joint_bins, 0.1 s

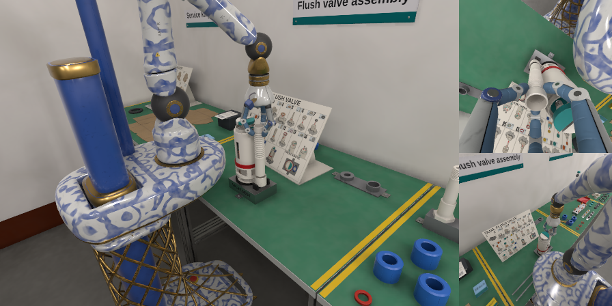R joints 13 -5 -19 139 -1 46 -121, 282 -139 251, -1 2 -100, 0 100 2, 27, tips 0 -21 146, 19 12 146, -19 11 146. Torso joints 586. Base. Camera -269 -747 593, 51 73 -45, 79 -60 -8

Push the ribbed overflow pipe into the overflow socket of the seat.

128 129 128 129 128 126 127 22 128 128 128 128 128 128 128 128 128 128 128 128 128
